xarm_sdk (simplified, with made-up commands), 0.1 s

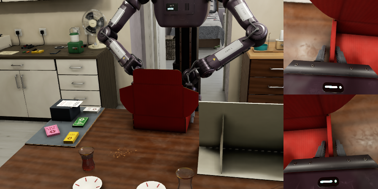R 477 -133 35, 53 3 -85, 5 -100 0, 29. L 464 108 35, 53 3 -85, 5 -100 0, 29. Base. Camera 1732 337 658, -88 -31 -35, -31 95 -5
right.set_servo_cartesian([476.8, -133.3, 35.4, -179.9, -31.8, 3.1])
right.set_gripper_position(225)
left.set_servo_cartesian([464.2, 108.3, 35.0, -179.8, -31.7, 2.6])
left.set_gripper_position(225)
base.move(0.0, 0.0, 0.0)

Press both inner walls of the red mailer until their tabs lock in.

right.set_servo_cartesian([475.9, -133.1, 57.7, -179.6, -32.9, 3.0])
right.set_gripper_position(388)
left.set_servo_cartesian([463.8, 107.0, 58.6, -179.9, -32.9, 2.6])
left.set_gripper_position(388)
base.move(0.1, 0.1, 0.0)
